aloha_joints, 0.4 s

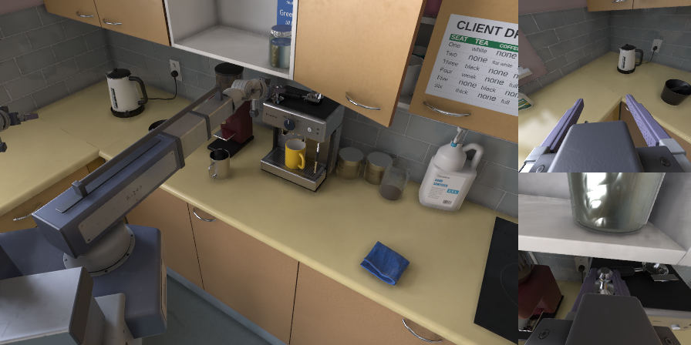R joints 41 105 106 -9 -22 10, 668 -727 1296, 66 -65 -38, -70 -71 0, 29. L joints 0 4 15 0 -27 -1, 680 171 1278, 89 0 -46, 0 -100 0, 80. Torso joints 897. Camera -498 -420 1906, 75 -15 -65, -20 -98 0
[0.003, 0.004, 0.015, 0.007, -0.476, -0.010, 1.00, 0.717, 0.105, 0.106, -0.151, -0.391, 0.166, 0.36, 0.897]

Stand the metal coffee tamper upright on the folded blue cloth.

[0.004, 0.003, 0.015, 0.008, -0.475, -0.011, 1.00, 0.709, 0.089, 0.090, -0.208, -0.345, 0.221, 0.00, 0.897]
